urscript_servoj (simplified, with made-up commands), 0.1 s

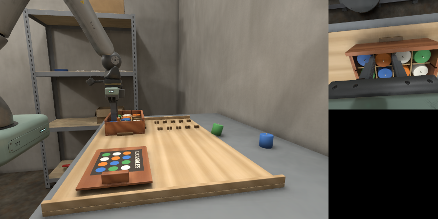R joints -26 22 1 128 -2 30 29, 385 178 867, 0 -1 -100, 0 100 -1, 37. Torso joints 495. Base. Camera 472 -553 1013, 16 97 -16, 99 -17 -1
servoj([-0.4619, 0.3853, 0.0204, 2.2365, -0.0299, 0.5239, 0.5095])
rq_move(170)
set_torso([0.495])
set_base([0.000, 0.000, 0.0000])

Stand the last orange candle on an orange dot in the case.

rq_move(136)
